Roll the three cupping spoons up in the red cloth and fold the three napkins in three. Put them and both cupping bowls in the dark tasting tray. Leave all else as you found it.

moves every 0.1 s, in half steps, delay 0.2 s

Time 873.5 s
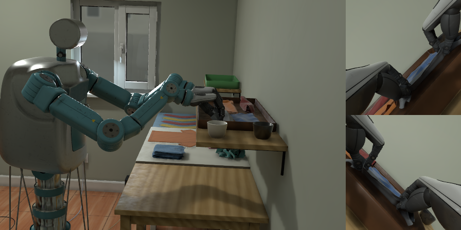C512 R547586647558581506581442509000t514540626i521552626m503549626e449596602 L549586686557581485421559520000t515463625i525451625m505450626e459596745

R516474498501500494500 L516474500497500492500
R516474498501500492500 L516474500497500492500
R518474498501500492500 L516472498497500492500
R518472498501500492500 L516472498499500494500
R516472498501500492500 L516474500499500494500e508480499
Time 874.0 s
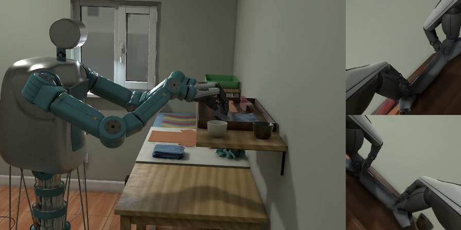C512 R551580647562578507577437508000t514540626i521552626m503549626e451593603 L553580686561578484425563519000t515463625i525451625m505450626e460593744

R516472500501500492500 L516474500499500492500
R516476500501500492500 L518474500497500490500
R518476500501500492500 L520474499497500492500
R520474497501500492500 L520474499499500492500
R522472497501500492500 L520474499499500490500
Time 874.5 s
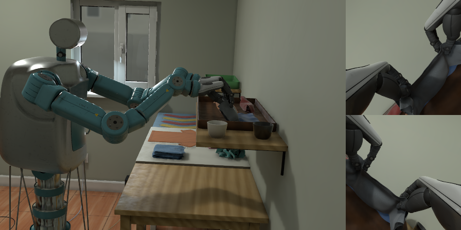C512 R556572647568573507572431508000t514540626i521552626m503549626e453589604 L558572685567573483430569517000t515463625i525451625m505450626e462589742

R522478497501500492500 L522476499499500490500
R524480499501500490500 L524480499497500490500
R526486498501500490500 L526486498497500492500
R526490498501500492500 L526492498499500492500
R528494496501500494500 L526494498499500494500
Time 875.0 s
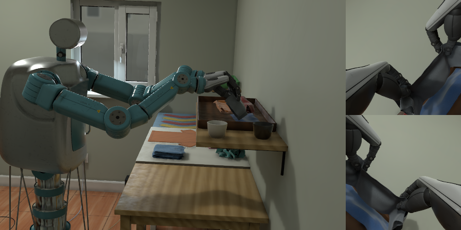C512 R561566646573568508567426507000t514540626i521552626m503549626e455585607 L564566685572567482435574516000t515463625i525452625m505450626e463585740

R526498496501500494500 L526498498499500494500
R524500499 L524498499
R520500499499500496500 L520500499499500496500
R516498498 L516500500
R512500498500500498500 L514500500500500498500
